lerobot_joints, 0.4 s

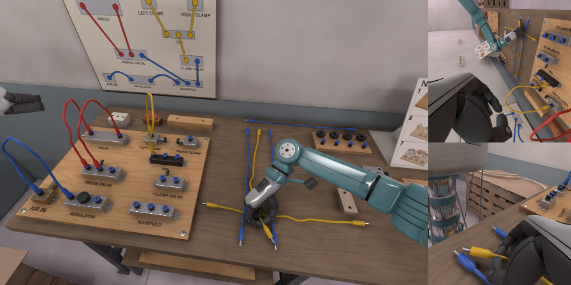R joints 48 37 -63 78 101 -84 -57, 348 -171 9, -50 -5 -86, -10 100 -1, 0, tips 19 35 106, 19 51 108, 7 44 69. L joints 50 66 -22 101 108 -67 -96, 526 315 336, 75 -15 -64, 20 98 0, 0, tips 18 -36 106, 18 -58 108, 7 -43 74. Torso joints 347. Base. Head -7 46. Camera 135 -10 585, 69 -9 -72, -13 -99 0
{"right_j1.pos": 47.8, "right_j2.pos": 36.9, "right_j3.pos": -63.0, "right_j4.pos": 77.8, "right_j5.pos": 101.4, "right_j6.pos": -84.1, "right_j7.pos": -57.2, "right_grip.pos": 0, "right_thumb_x.pos": 18.8, "right_thumb_y.pos": 35.2, "right_thumb_z.pos": 105.7, "right_index_x.pos": 19.2, "right_index_y.pos": 50.6, "right_index_z.pos": 108.1, "right_middle_x.pos": 6.7, "right_middle_y.pos": 43.9, "right_middle_z.pos": 69.2, "left_j1.pos": 49.7, "left_j2.pos": 65.9, "left_j3.pos": -21.6, "left_j4.pos": 101.4, "left_j5.pos": 108.3, "left_j6.pos": -66.5, "left_j7.pos": -96.4, "left_grip.pos": 0, "left_thumb_x.pos": 17.8, "left_thumb_y.pos": -36.2, "left_thumb_z.pos": 106.3, "left_index_x.pos": 18.4, "left_index_y.pos": -57.6, "left_index_z.pos": 107.9, "left_middle_x.pos": 6.5, "left_middle_y.pos": -43.2, "left_middle_z.pos": 73.9, "t1.pos": 347.5, "forward.pos": 0.0, "left.pos": 0.0, "turn_left.pos": 0.0, "pan.pos": -7.3, "tilt.pos": 45.9}

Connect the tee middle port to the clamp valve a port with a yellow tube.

{"right_j1.pos": 54.2, "right_j2.pos": 43.6, "right_j3.pos": -60.9, "right_j4.pos": 96.1, "right_j5.pos": 99.2, "right_j6.pos": -86.6, "right_j7.pos": -52.5, "right_grip.pos": 0, "right_thumb_x.pos": 20.9, "right_thumb_y.pos": 57.4, "right_thumb_z.pos": 91.0, "right_index_x.pos": 25.2, "right_index_y.pos": 28.5, "right_index_z.pos": 89.0, "right_middle_x.pos": 6.7, "right_middle_y.pos": 44.0, "right_middle_z.pos": 64.2, "left_j1.pos": 48.7, "left_j2.pos": 66.2, "left_j3.pos": -21.5, "left_j4.pos": 103.5, "left_j5.pos": 108.1, "left_j6.pos": -65.4, "left_j7.pos": -95.5, "left_grip.pos": 0, "left_thumb_x.pos": 17.8, "left_thumb_y.pos": -36.1, "left_thumb_z.pos": 106.8, "left_index_x.pos": 19.1, "left_index_y.pos": -57.9, "left_index_z.pos": 108.3, "left_middle_x.pos": 6.5, "left_middle_y.pos": -43.2, "left_middle_z.pos": 74.0, "t1.pos": 347.4, "forward.pos": 0.0, "left.pos": -0.1, "turn_left.pos": 0.0, "pan.pos": -7.3, "tilt.pos": 45.9}
